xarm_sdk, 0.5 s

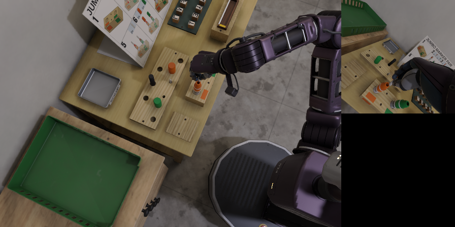R 473 -157 181, 0 0 -100, 100 9 0, 0, tips 12 36 104, 20 49 106, 5 42 104, -8 33 49, -18 33 45. Base. Camera 412 137 920, 13 -21 -97, -91 -41 -3
arm.set_servo_cartesian([473.4, -156.9, 181.5, -179.8, 0.2, 94.9])
arm.set_gripper_position(0)
arm.move_thumb(12.4, 36.2, 104.1)
arm.move_index(20.3, 48.7, 106.2)
arm.move_middle(5.3, 41.7, 104.2)
arm.move_ring(-8.0, 33.3, 49.5)
arm.move_little(-17.6, 32.8, 44.7)
base.move(0.0, 0.0, 0.0)

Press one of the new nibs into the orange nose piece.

arm.set_servo_cartesian([473.4, -156.8, 162.6, -180.4, -3.4, 94.9])
arm.set_gripper_position(5)
arm.move_thumb(13.4, 43.7, 101.4)
arm.move_index(19.6, 43.2, 103.5)
arm.move_middle(5.1, 41.1, 103.7)
arm.move_ring(-8.1, 33.4, 49.4)
arm.move_little(-17.2, 32.8, 44.6)
base.move(0.0, -0.1, 0.0)
